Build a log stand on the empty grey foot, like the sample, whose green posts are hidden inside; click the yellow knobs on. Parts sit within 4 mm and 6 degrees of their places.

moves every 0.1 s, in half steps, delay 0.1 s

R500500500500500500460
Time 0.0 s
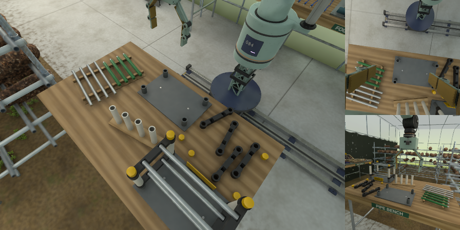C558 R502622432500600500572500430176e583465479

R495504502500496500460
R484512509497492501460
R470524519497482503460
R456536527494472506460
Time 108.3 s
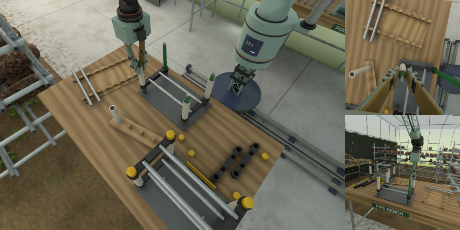C558 R468648409498600499569502572027e553497460

R500500500
hold
hold
hold
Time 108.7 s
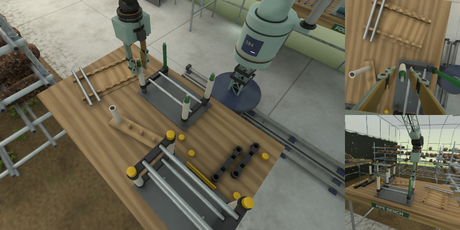C558 R467648409498600499569502572048e553497460

R500482500
R498462499
R496428494
R492410487
R484406469
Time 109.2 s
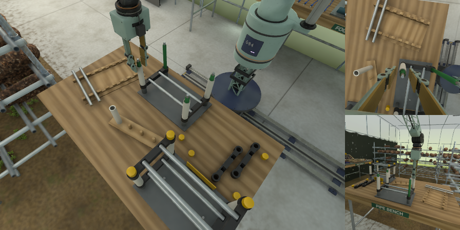C558 R467640409498600499569502572048e555494461

R475424453501500498500
R462468429
R455504413
R448542403
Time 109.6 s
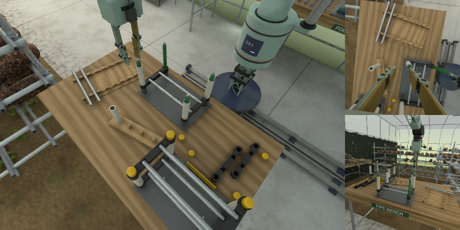C558 R462625400499600499570502572048e556495458

R446562402500500500500
R447568404
R448568407
R454560415
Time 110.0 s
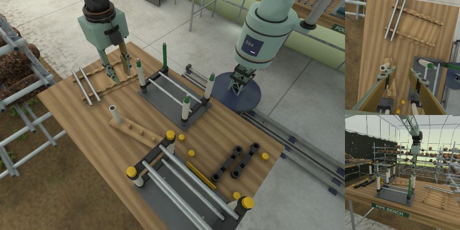C558 R452634381501600501570499572048e545518444

R458558423497500503500
R463552431
R468546446
R478534462
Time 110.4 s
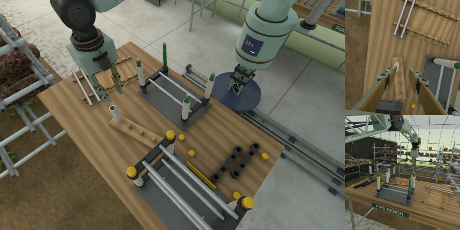C558 R443645365501600501570499572048e537545433

R487524478
R494514487
hold
R499500497
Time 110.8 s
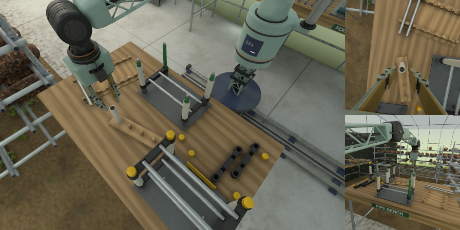C558 R440650360500600500570500572048e535557430

hold
hold
R500520500
R500540500
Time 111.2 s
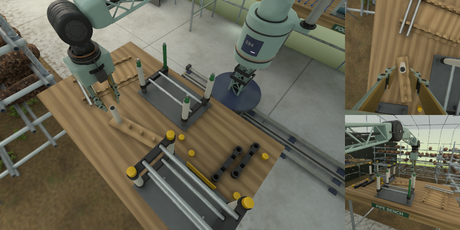C558 R440650359499600499570501572048e535556430

R500560500501500498500
R499558497
R498544499
R500528500
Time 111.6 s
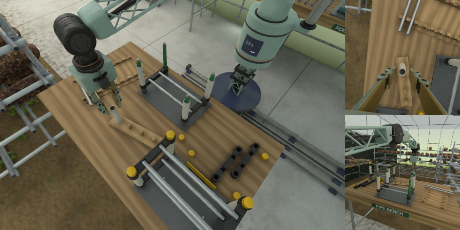C558 R440660359500600500570500572048e534561429

R500510500
hold
hold
R500498500499500502460
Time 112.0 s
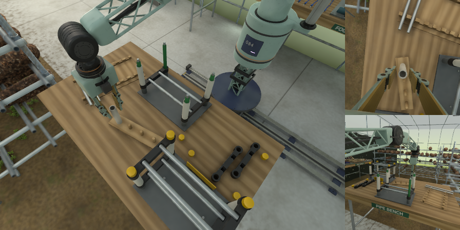C558 R440664359500600500570500572048e533562429

R500500500500500500460
R500498500500500500460
R500502500500500500461
hold
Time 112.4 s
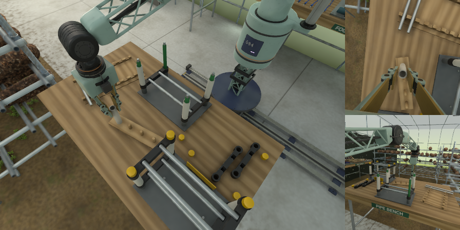C558 R440664359500600500570500572027e533562429

hold
hold
hold
R500482500
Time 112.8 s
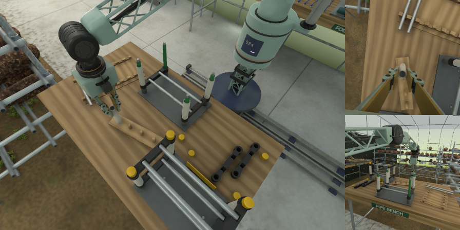C558 R440664359500600499570501572027e534561429

R500462500
R500440500
R500432500
R502414505
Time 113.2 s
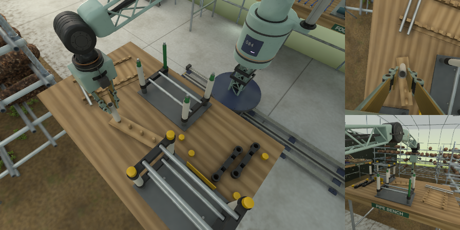C558 R440656359499600499570501572027e534558430

R507396511
R515382523501498498500
R525380532501496498500
R533392544501496498500
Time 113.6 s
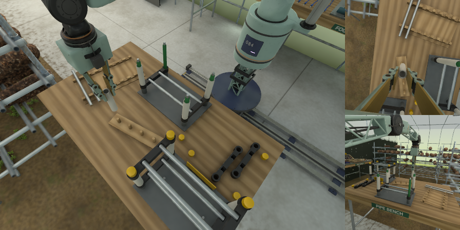C558 R442634362499600499569501572027e537548432

R537408552501496498500
R541426557503494499500
R545434565503494499500
R549440571501494498500
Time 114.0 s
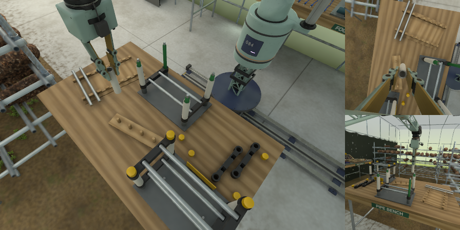C558 R449616373499600499566502575027e545522441

R555446577501492498500
R559454583501492496500
R567460592503492497500
R570466602503490497500
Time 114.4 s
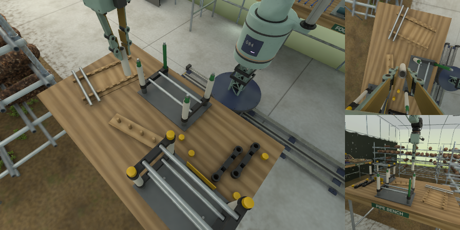C558 R461606389498600498562503578027e556498453

R576472608503490497500
R576480608503490497500
R576488608503490497500
R578494609504490495500
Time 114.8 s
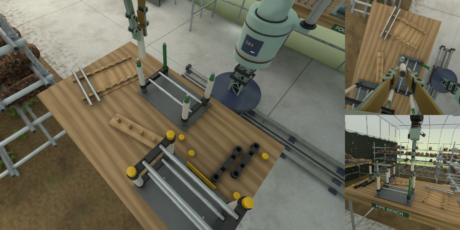C558 R477601410498600497556504583027e571477468

R577496606504490495500
R570500602504490495500
R559504585503492497500
R542508562503494497500
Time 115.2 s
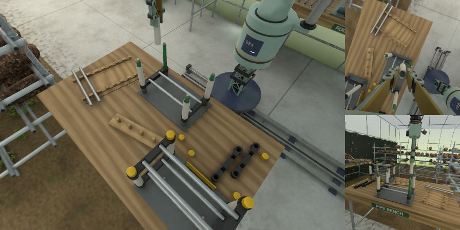C558 R492601432498600497550504586027e585463482

R527508537
R512510519
R505506510
hold
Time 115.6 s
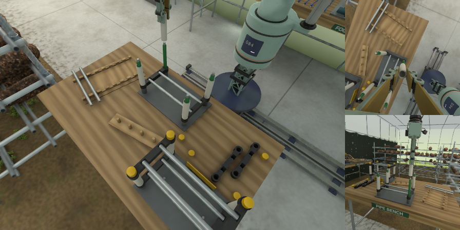C558 R497602439499600498549502587027e589460487

hold
hold
hold
R500514500
R500528500
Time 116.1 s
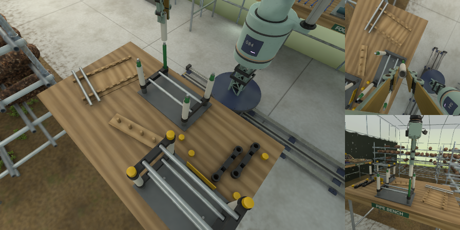C558 R497603439500600498549501587027e589460487

R500538500
R500536500
R500540500
R500548500
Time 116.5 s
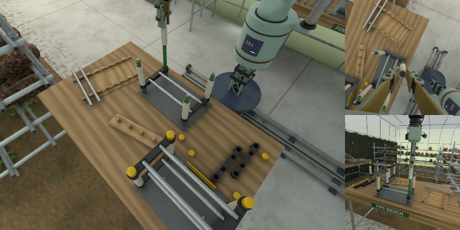C558 R497609439500600498549501587027e586462486

R500562500
R500576500
R500586500
R499588502
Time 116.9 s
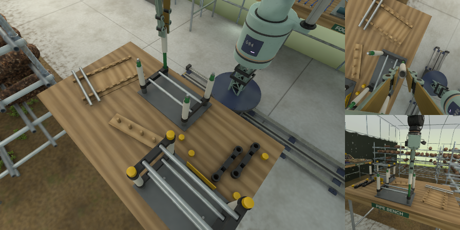C558 R497622439500600499549501587027e581465483

R499586502
R499584502
R500568500
R502552501
